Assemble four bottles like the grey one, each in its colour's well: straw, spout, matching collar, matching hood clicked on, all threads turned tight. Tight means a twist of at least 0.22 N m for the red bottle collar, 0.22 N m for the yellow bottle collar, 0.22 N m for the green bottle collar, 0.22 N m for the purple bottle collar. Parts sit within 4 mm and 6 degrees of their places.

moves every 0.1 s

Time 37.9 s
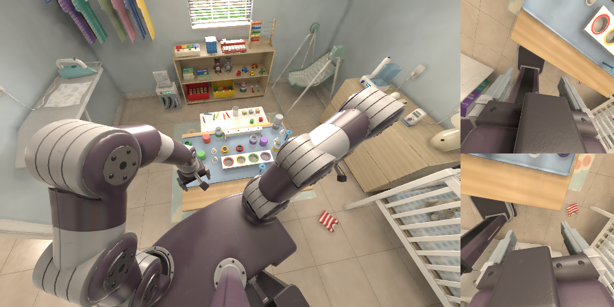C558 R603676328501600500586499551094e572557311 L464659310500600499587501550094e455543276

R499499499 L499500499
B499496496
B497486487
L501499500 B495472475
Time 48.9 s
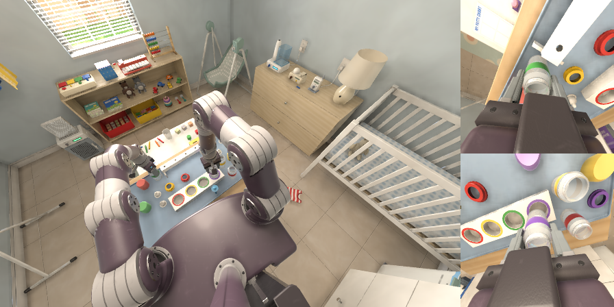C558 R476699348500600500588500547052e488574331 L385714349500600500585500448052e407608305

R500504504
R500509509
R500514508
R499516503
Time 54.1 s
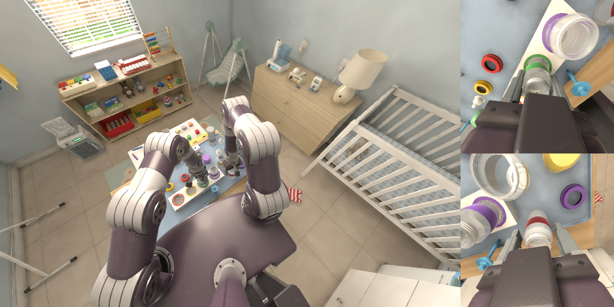C558 R503714351500600499588500548070e504587344 L459711335500600500585500448052e454589309

R500499499
hold
R500500500500500500480
hold
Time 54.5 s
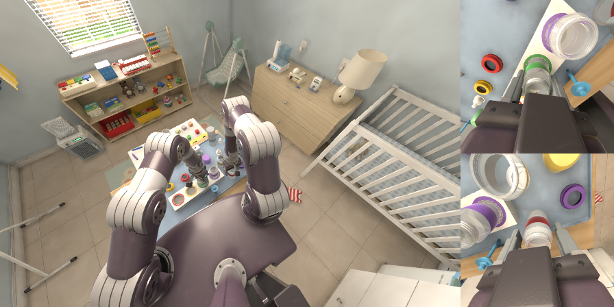C558 R503714352500600500588500548070e505587344 L459711335500600500585500448052e455589309

Re506503484
Re506503483
Re506502483
Re506502483
Re506502483
R499499499
hold
L499500499501500499514
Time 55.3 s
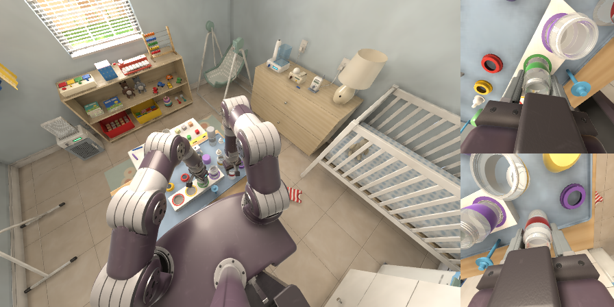C558 R503714352500600500588500548053e505587344 L459711335500600500585500448052e455589309

hold
L499499499500500500500
L500499499
R500498499 L500498500
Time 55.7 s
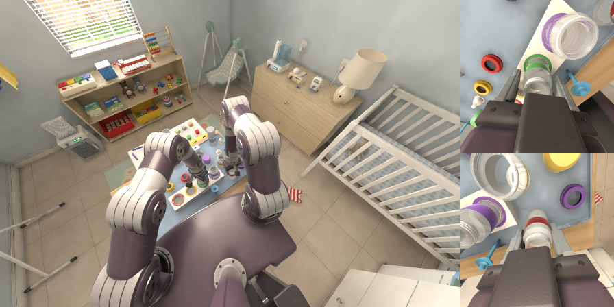C558 R503714352500600499588500548053e505587344 L459711335500600500585500448066e454589309

R500489499 L500490499
R499478499e503481490 L499479499
R497466497e506470479 L497468498500499500500
R494456495e504462476 L492461496500498500462e498482494
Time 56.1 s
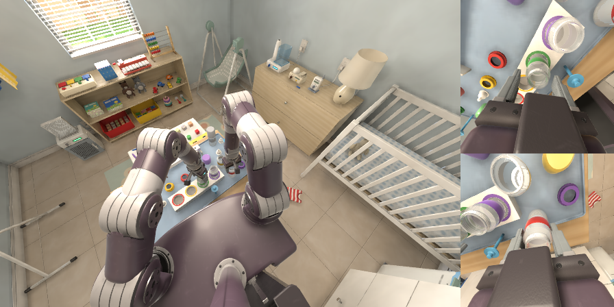C558 R502704351500600500588500548053e506580339 L458701334500600500586500448066e454582307

R488451492500500500500 L478465490500495500500
R481452489 L463474485500491500500
R472457484 L452485481500489500500
R465464480 L449493480500489500500
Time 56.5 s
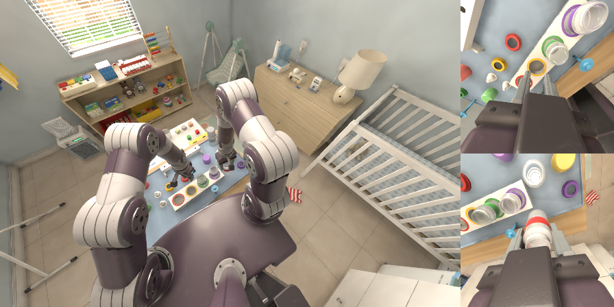C558 R495687347500600501588500548053e503563328 L445692330500600501591500458028e444571302

R459473477 L447498479499488500500
R455482474 L445500479499488500500
R453491473 L445502478500488500500
R451496473 L445502478500488501500
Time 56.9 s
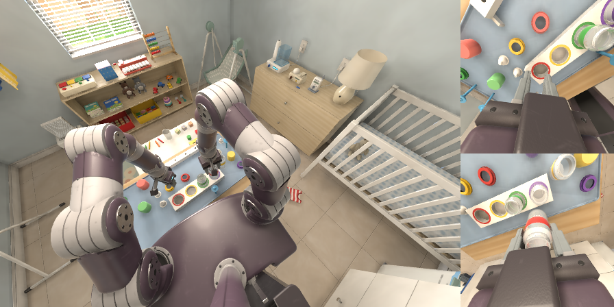C558 R475678336501600501588499548053e495557317 L421692320501600501597499476028e428569298

R450500472 L445502478500489501500
R451502471 L445501478500489501500
R451502472 L445501478499488501500
R451503472 L445502479499488501500
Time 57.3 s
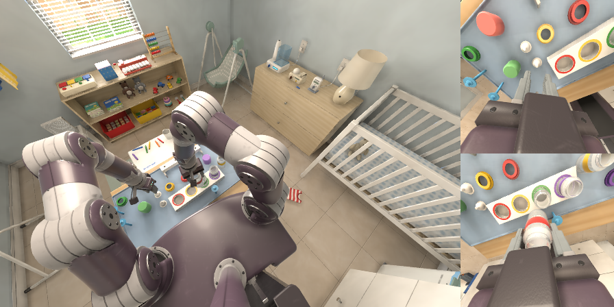C558 R458679326501600501588499548053e483559309 L402692313501600501599499490028e412569292

R451506472 L445502478500488501500
R451509472 L445501478500488501500
R452513473 L446501478499488500500
R455519475 L445501479499489500500
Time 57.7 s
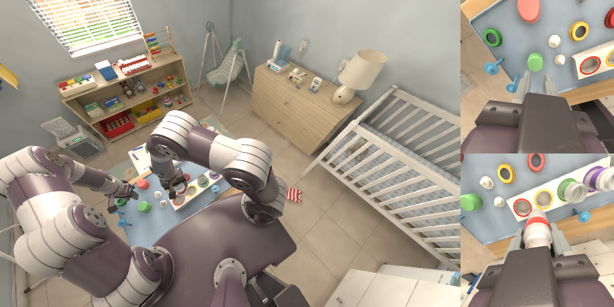C558 R438683316501600500588499548053e472565302 L380693304501600501600499507028e398572284

R461529479 L445502478500488501500
R471535484 L445502479500488501500
R483533491 L448503479499489501500
R493527496 L452505481499490501500
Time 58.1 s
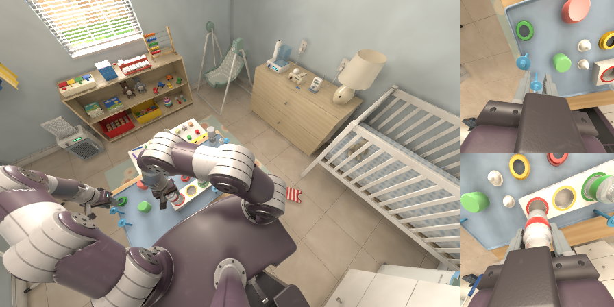C558 R426695309500600500588500548053e462579299 L358693296501600501597499523028e387576275

R498515499 L464508486500492501500
R500506500500500500500 L475509491500494501500
L487506496
L496502498
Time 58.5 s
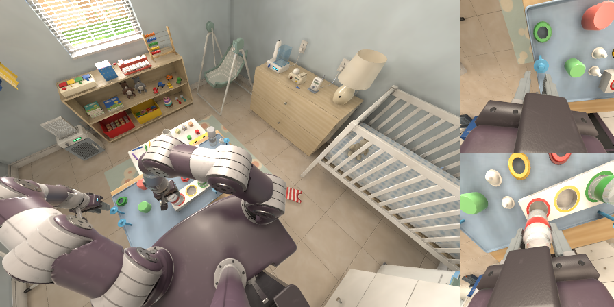C558 R426699309500600500588500548053e461582299 L347696292501600501595499532028e381582272

hold
hold
hold
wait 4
R500500501 L501500502
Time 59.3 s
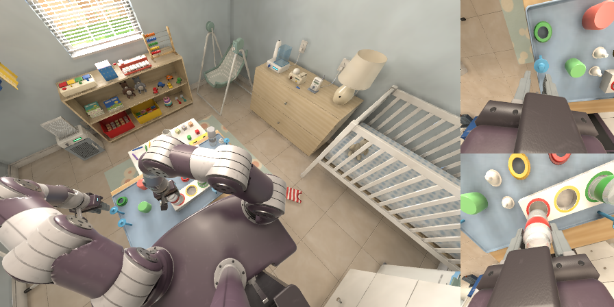C558 R426699309500600500588500548053e461582299 L347697291500600501595500532028e381582271

hold
hold
hold
R500503506 L502507502
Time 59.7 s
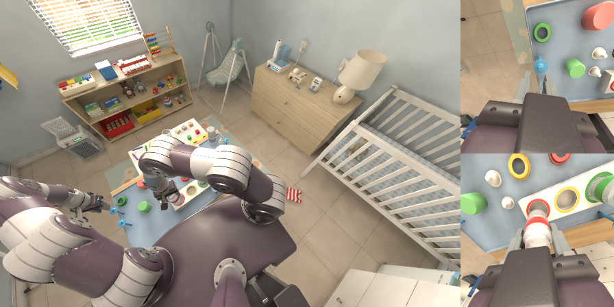C558 R426699309500600500588500548053e461582299 L347697292500600501595500532028e381582272

R499508511 L504515504
R499515510 L505522505
R499519506 L505525505
R499518502 L503522503
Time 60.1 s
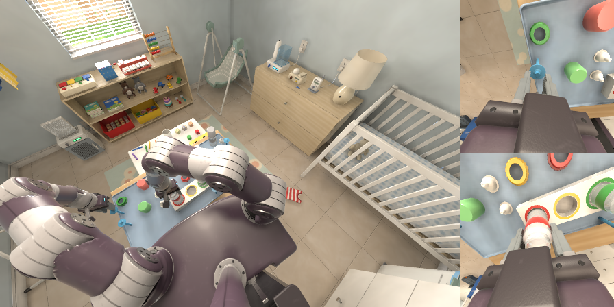C558 R426705312500600500588500548053e459587302 L349705293501600500595499532028e380589274

R499516500 L502516501
R500514500 L500508500
R500513500
R500508500
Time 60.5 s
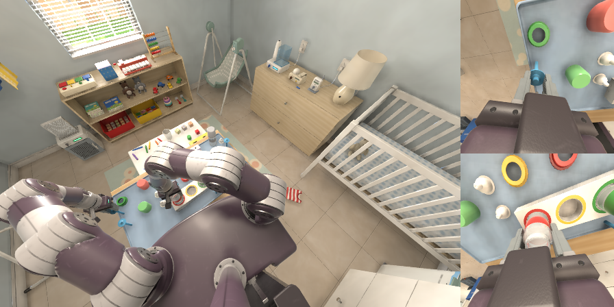C558 R426712313500600500588500548053e458593303 L349709294500600500595499532028e380593275

hold
hold
L500500500500500500482
hold
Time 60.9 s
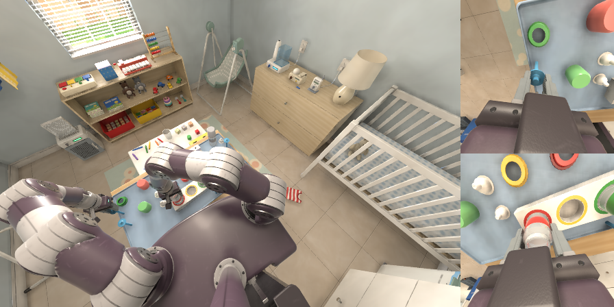C558 R426712312500600500588500548053e458594303 L349709294500600501595500532017e380593275

hold
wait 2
L501502500500500500497
hold
hold
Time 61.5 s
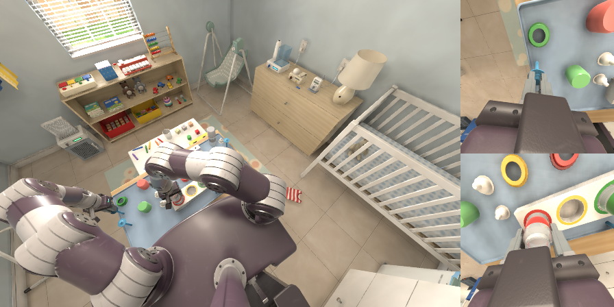C558 R425712312500600500588500548053e458594303 L349709294500600501595500532012e380592275

R500500500500500500513 L502492500
L506481501
L515469504
R501498500 L527464507
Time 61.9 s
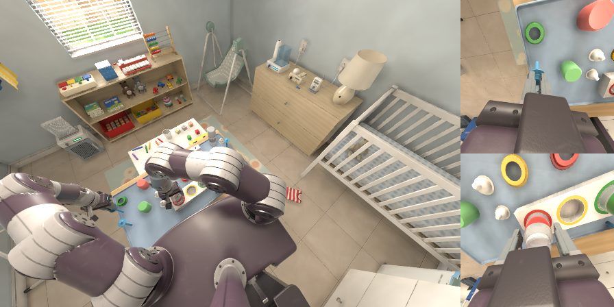C558 R426712312500600500588500548066e458594303 L353700295500600501595500532012e383585275

R501490500 L538465510
R501480501 L546470511
R501468502 L550476512
R505462505500500500504 L552479513
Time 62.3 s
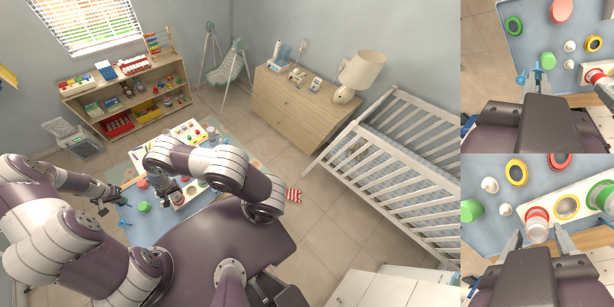C558 R426702313500600500588500548068e460587302 L372688299499600501595501532012e394570278

R516466515 L553481513
R528474526 L554483513
R535485534 L554484514
R538493538 L554485514
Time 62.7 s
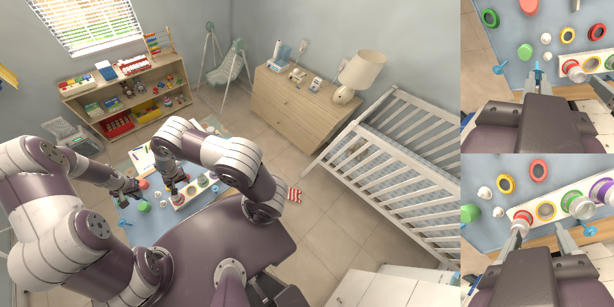C558 R438693324499600500588501548070e468575308 L394680305499600500595501532012e409560282

R540498539 L554485514500500498500
R540500539 L554485513
R541501539 L553487512
R541500540 L550489511
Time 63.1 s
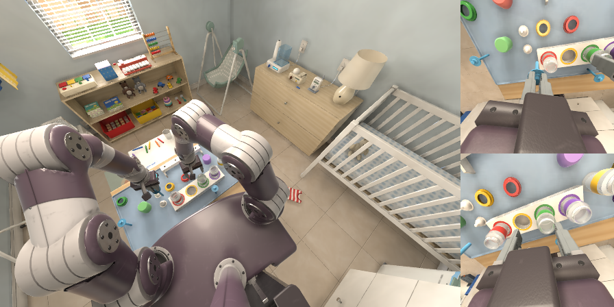C558 R455692340499600499588501548070e477572319 L416675310499600500595501532012e424554284

R540500539 L538495509
R540501539 L526500507
R539501539 L513502503
R539501539
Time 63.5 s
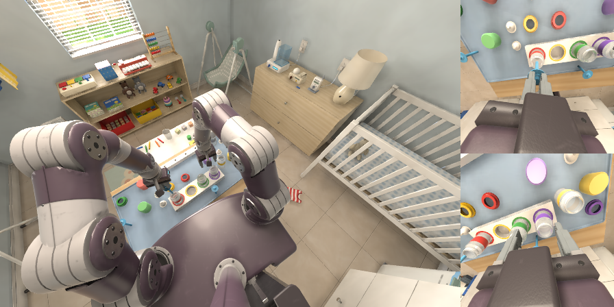C558 R472693357500600499588501548070e488572330 L425674312500600500595500532012e432553285

R538502537 L500500499
R535504535501500500500
R527506527
R518508518
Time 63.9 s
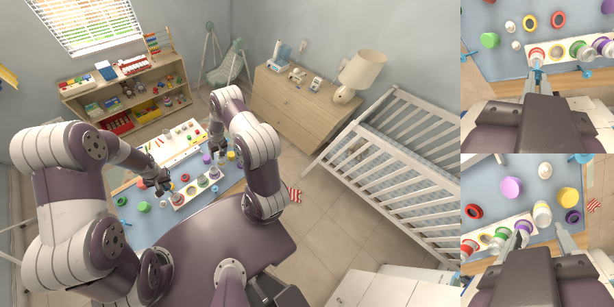C558 R485695369499600499588501548070e498575339 L425674312500600500595500532012e431553285

R508506508
R502502502
hold
hold
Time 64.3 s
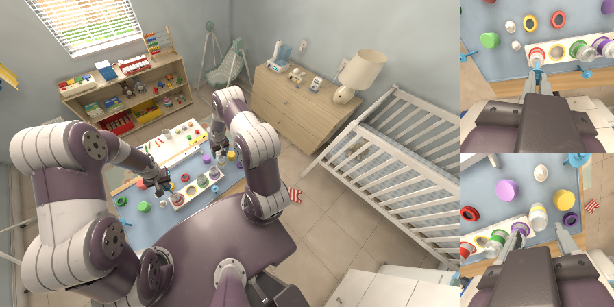C558 R486696371500600500588500548070e499576341 L425674312500600500595500532012e431553285

hold
hold
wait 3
R499499499 L498499498
hold
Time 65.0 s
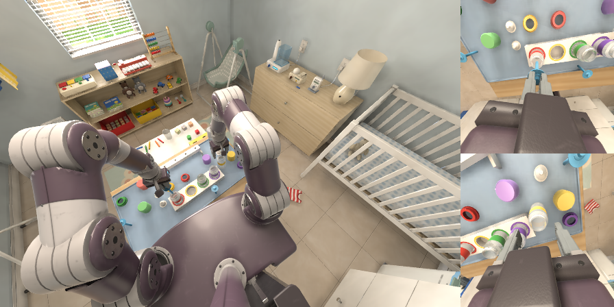C558 R486696371500600500588500548070e499576341 L425674312500600500595500532012e431553285

hold
R499499499
hold
R499501499 L500501499
R500510500 L501506495
R501521500 L502514492
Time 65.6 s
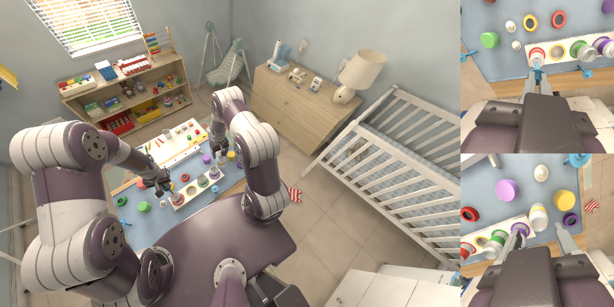C558 R486696371500600500588500548070e499578341 L425674312500600500595500532012e431553285

R501532500 L501525494
R500538500 L500532498
R499533500 L499536499
R499523500 L499535500
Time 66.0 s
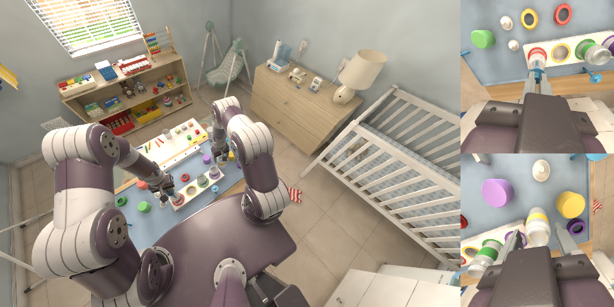C558 R487712371500600500588500548070e497590345 L426688310500600500595500532011e430563292

R499512499 L499529499
R499503499501500500480 L500521498
L500515498
R500499499 L500511499
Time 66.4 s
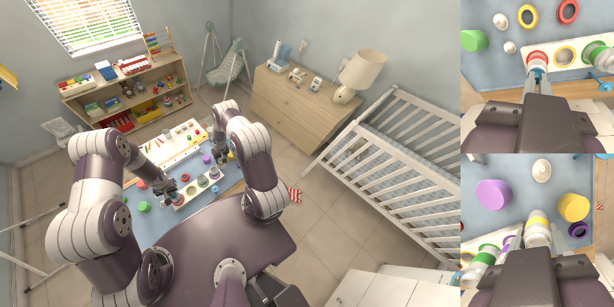C558 R486715371500600500588500548052e497592346 L426698310500600500595500532012e428572297

L499506499
L499506499
hold
hold
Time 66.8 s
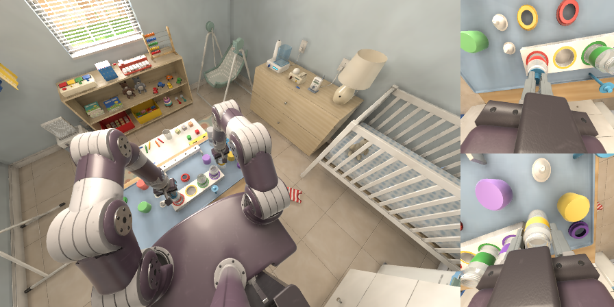C558 R487715371500600500588500548052e497593346 L426698310500600500595500532012e428572298

hold
L499496499
L499486499
L499471499
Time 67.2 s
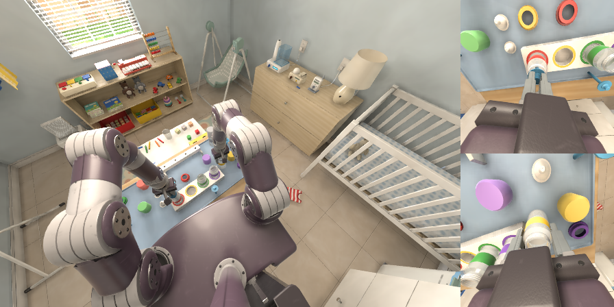C558 R487715371500600500588500548052e497592346 L426694310500600500595500532012e429570296

L499460499
L499456498
L499458499
L499469499
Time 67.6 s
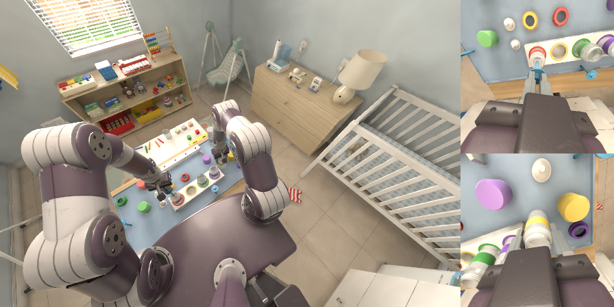C558 R487715371500600500588500548052e497593346 L426677310500600501595500532012e431556287

L499481499
L500491499
hold
hold
hold
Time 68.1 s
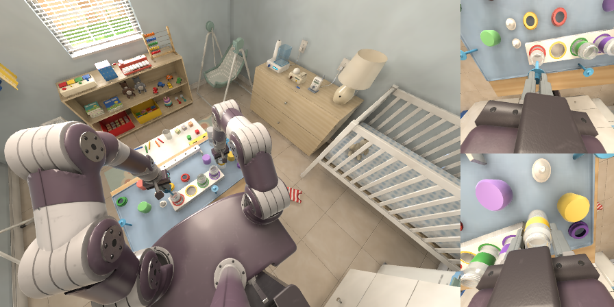C558 R487715371500600500588500548052e497593346 L426674310500600500595500532012e432552284

hold
L499500499
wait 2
L499507499
L499516500
L499526500
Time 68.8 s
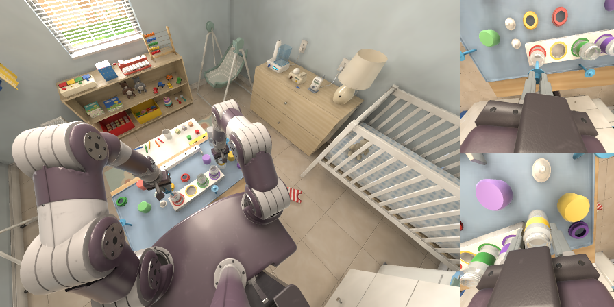C558 R487715371500600500588500548052e497593346 L426676310500600500595500532012e431555286

L499533500
L499536499
L499534499
L499527499
